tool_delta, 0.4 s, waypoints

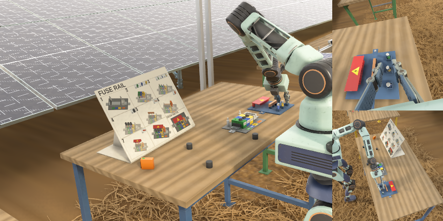R 505 585 1746, 36 71 60, 86 0 -52, 28. Base. Camera 1491, -3 32 95, 100 8 0

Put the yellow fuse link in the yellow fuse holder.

R500500500501499500472 B500500500
